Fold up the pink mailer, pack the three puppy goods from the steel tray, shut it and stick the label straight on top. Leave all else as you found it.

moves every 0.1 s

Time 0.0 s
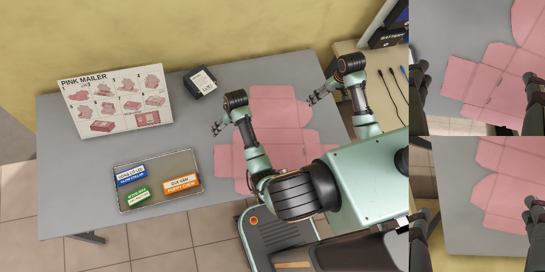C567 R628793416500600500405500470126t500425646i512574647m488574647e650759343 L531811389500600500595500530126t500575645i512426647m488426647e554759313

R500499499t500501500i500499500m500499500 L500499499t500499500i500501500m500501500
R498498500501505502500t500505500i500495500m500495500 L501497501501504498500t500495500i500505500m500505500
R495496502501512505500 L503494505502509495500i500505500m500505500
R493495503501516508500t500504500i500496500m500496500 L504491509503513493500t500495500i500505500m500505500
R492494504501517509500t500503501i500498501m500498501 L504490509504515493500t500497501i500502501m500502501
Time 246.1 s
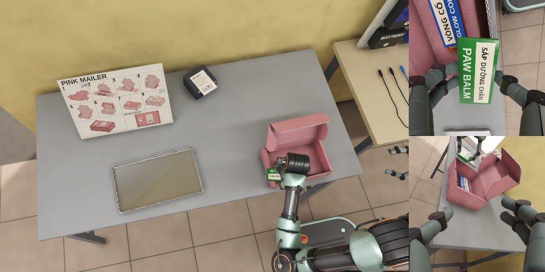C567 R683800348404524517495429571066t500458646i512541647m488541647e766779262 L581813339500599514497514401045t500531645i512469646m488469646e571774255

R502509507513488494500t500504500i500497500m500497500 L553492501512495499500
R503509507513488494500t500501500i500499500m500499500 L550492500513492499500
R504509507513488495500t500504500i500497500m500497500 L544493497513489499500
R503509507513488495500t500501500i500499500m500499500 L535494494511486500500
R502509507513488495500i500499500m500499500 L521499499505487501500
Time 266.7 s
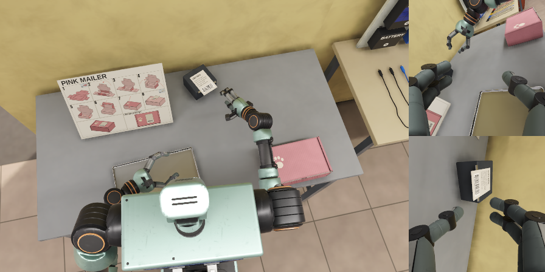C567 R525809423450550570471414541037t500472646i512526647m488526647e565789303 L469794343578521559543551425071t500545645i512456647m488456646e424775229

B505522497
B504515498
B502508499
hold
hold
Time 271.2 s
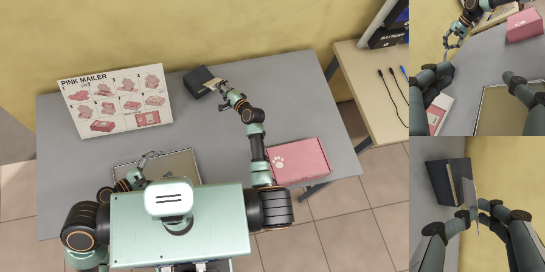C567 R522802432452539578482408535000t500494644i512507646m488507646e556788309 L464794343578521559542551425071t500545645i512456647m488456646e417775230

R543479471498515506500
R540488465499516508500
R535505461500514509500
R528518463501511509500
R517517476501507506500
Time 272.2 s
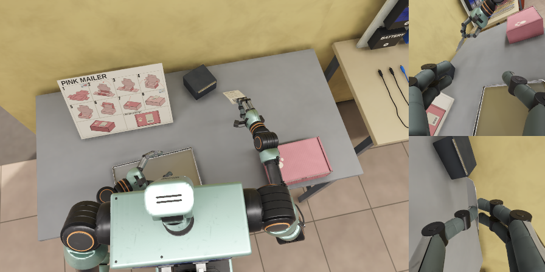C567 R541803414467534588505407537000t500494644i512507646m488507646e574786284 L464794343578521559542551425071t500545645i512456647m488456646e417775230

B497499499
B488495495
R500499498 B474489490
B460484485
B450480481
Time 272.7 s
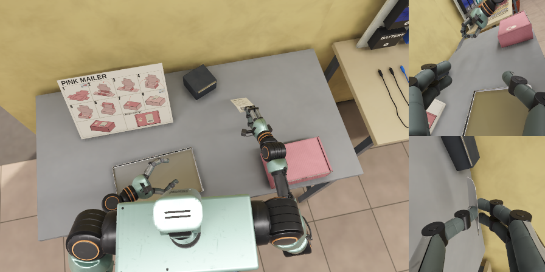C567 R551803401470534589506407538000t500494644i512507646m488507646e580786272 L472794333580521556540551424072t500545645i512456647m488456646e421775222

B445478479
B442477478
B446478479
B451480480
B459484483
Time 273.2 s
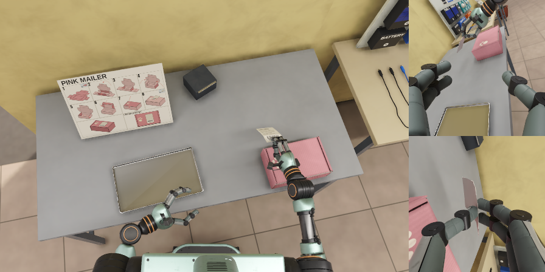C567 R576803368477534591509407536000t500494644i512507646m488507646e594786238 L492794306584521550534551421072t500545645i512456647m488456646e432775201

B470489488
B484494494
hold
hold
hold
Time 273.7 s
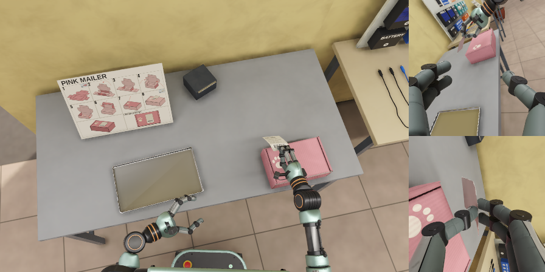C567 R579803362478534591509407537000t500494644i512507646m488507646e597786229 L495794301585521548533551421072t500545645i512456647m488456646e434775194

hold
hold
hold
Rt500509496i500490495m500490495
hold
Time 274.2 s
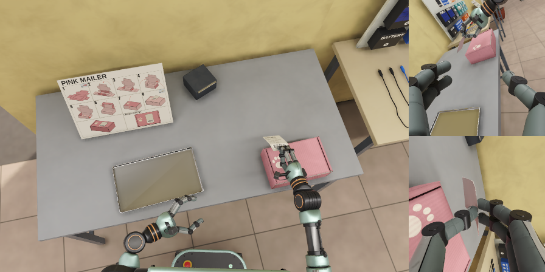C567 R580803361478534592509407536000t500494644i512507646m488507646e597786228 L495794301585521548533551421072t500545645i512456647m488456646e434775194

hold
hold
R520497490500499497500t500512494i500488494m500488494
R540494482500498494500t500520489i500482491m500482491
R546494479500498493500t500522487i500480489m500480489
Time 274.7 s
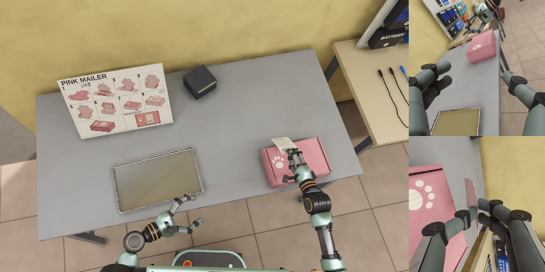C567 R590802357478535591503407537000t500495644i512507646m488506646e608780225 L495794301585521548533551421072t500545645i512456647m488456646e434775194

R541495481501498493500
R534496483501498492500
R527497486501498493500
R515504489502499496500
R507512493503500498500
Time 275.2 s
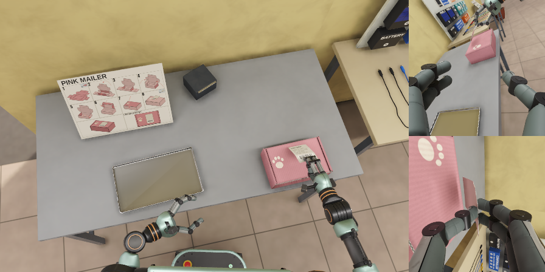C567 R604802349479536591492407535000t500495644i512506646m488506646e629762220 L495794301585521548533551421072t500545645i512456647m488456646e434775194

R501519497
R499520501501500500500
R499518498
R501515494
R501514492498500499500
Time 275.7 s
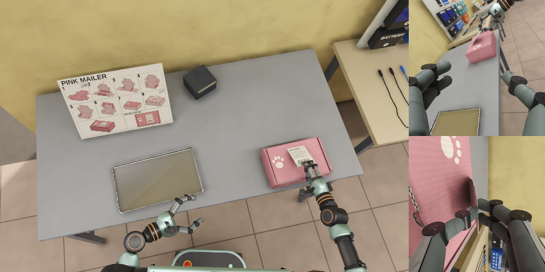C567 R605812348479535592493406534000t500495644i512506646m488506646e622768218 L495794301585521548533551421072t500545645i512456647m488456646e434775194

R501513492496500499500t500517491i500485492m500485492
R499507496493500498500t500506498i500495498m500495498
R499501501490500498500t500499500i500501500m500501500
R499497505489500497500t500498500i500502500m500502500
R499497505488500497500t500500499i500499500m500499500
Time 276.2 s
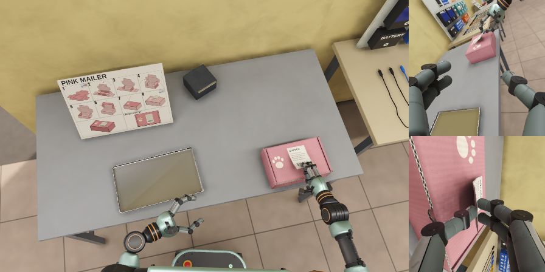C567 R605815347481549585489413547000t500493644i512508646m488508646e623768220 L495794301585521548533551421072t500545645i512456647m488456646e434775194

R499497504488500497500t500499500i500500499m500500499
R499497504488500497500t500498500i500502500m500502500
R498497504487500497500t500488501i500511500m500511500
R498498504485500497500t500493501i500504501m500504501
R498499504483500496500t500486500i500509500m500509500
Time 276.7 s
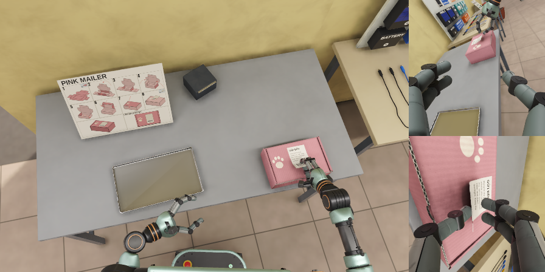C567 R605814349484569571485428567013t500485645i512514646m488514647e624769228 L495794301585521548533551421072t500545645i512456647m488456646e434775194

R498501504481500495500t500491500i500502500m500503500
R499502504480500495500t500488500i500506500m500506500
R499503504480500495500t500492500m500505500
R498503504481500496500t500494500i500504500
R498503504481500496500t500496500i500504500m500504500
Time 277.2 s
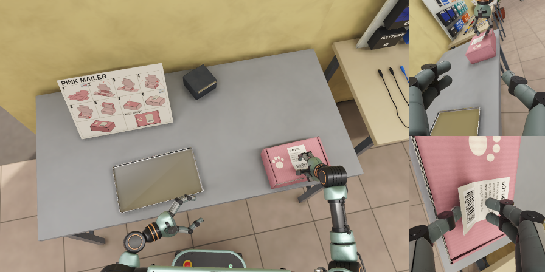C567 R604817351490590543480456588033t500471645i512520646m488521646e614777246 L495794301585521548533551421072t500545645i512456647m488456646e434775194

R498503504480500495500t500498500
R498502504480500495500t500496500i500499500m500500501
R498502504480500495500t500503499i500496499m500496499
R499503504481500495500t500508498i500493498m500493498
R499506503481500495500t500512498i500493498m500493498
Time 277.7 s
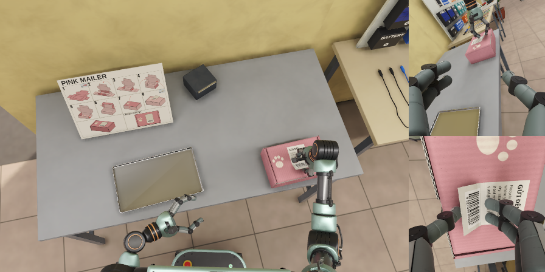C567 R604819353498600509478491597028t500473644i512518645m488518645e599778269 L495794301585521548533551421072t500545645i512456647m488456646e434775194

R499509502481500496500t500503501i500506501m500505501
R498506501487500497500
Rt500497502m500508501
R500500497499500499500t500495502i500507501m500509501
R500500495t500496501
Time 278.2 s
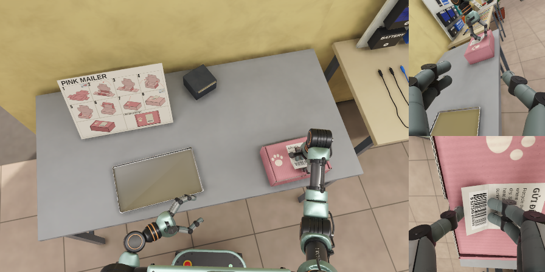C567 R604821353502600493478507597032t500474646i512523646m488524646e593774279 L495794301585521548533551421072t500545645i512456647m488456646e434775194

R501501495t500491501i500510501m500512501
R501501496t500493500i500510501m500511501
R501501497t500497499i500509500
Rt500501499i500508500m500508500
hold
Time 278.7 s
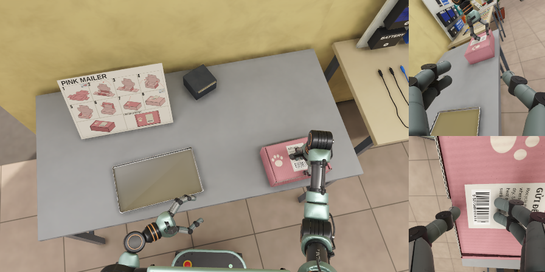C567 R604821352502600493478507597047t500468646i512532646m488532646e593775278 L495794301585521548533551421072t500545645i512456647m488456646e434775194

Ri500504501
Rt500498500i500506501m500506501
R500501498
R500501497t500496500i500508501m500507501
R501502497t500496500i500508501m500507501
R501502496t500496500i500508501m500507501
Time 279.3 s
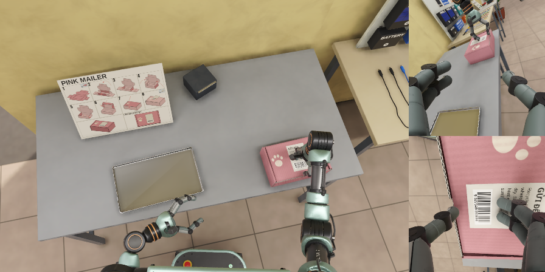C567 R604820351502600493478507597054t500465645i512536646m488537646e594775277 L495794301585521548533551421072t500545645i512456647m488456646e434775194

R501502496t500495500i500509500m500508500
R501502496i500508500m500507500
R501502496t500495500i500510500m500509500
R501501497t500499500i500507500m500506500
R500494501501501501500i500505500m500504500
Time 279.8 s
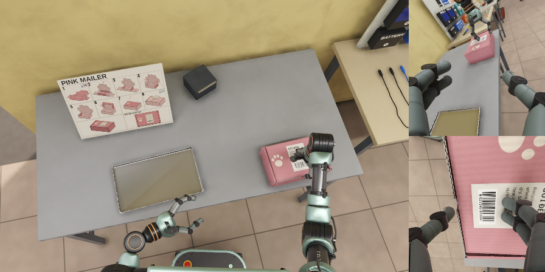C567 R604820349502600494478507597067t500460645i512543646m488544646e595776275 L495794301585521548533551421072t500545645i512456647m488456646e434775194

R498486506503501501500t500503500i500502500m500501500
R497484513505500501500i500496500m500496500
R496490516505500501500t500504500i500493500m500493500
R495499519504500501500t500502500i500498500m500498500
R495507520503500500500t500511498i500493500m500493500
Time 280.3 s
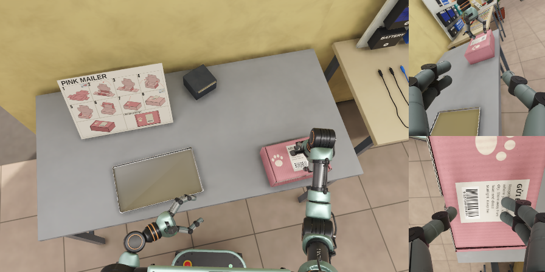C567 R603816357500600500478500598061t500463646i512541646m488541646e594774279 L495794301585521548533551421072t500545645i512456647m488456646e434775194

R496513516t500501500i500495500m500495500
R497516508m500495500
R499512502501500500500i500496500m500497500
R500504498503500501500m500498500
R501504497503500501500
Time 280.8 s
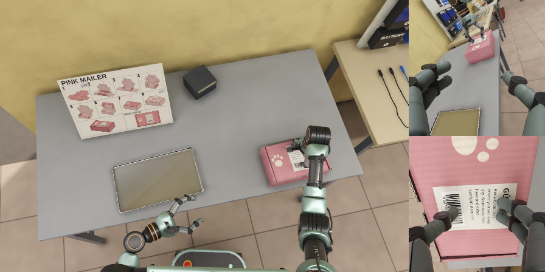C567 R602821361500600503478497598052t500466645i512535646m488535646e592773281 L495794301585521548533551421072t500545645i512456647m488456646e434775194

R501504497503500501500
R501501498
R501497497t500497501
R502494490499500500500
R504492483497500499500
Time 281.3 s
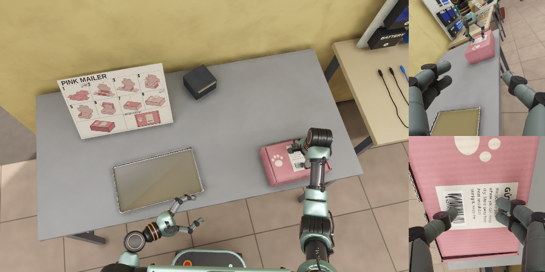C567 R602820360499600505478495597054t500464646i512534646m488535646e593774279 L495794301585521548533551420072t500545645i512456647m488456646e434775194

R504499482497500499500t500501500
R502508488498500500500
R501509493500500500500
R500504498502500500500
R500503498503500501500
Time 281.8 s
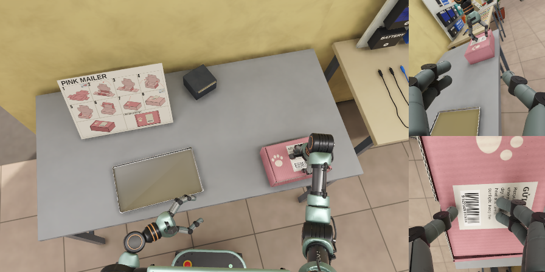C567 R603821355500600504478496597053t500465646i512534646m488535646e595776275 L495794301585521548533551421072t500545645i512456647m488456646e434775194

R500503498503500501500
hold
Rt500499500
R500502499501500501500
R500499499502500501500
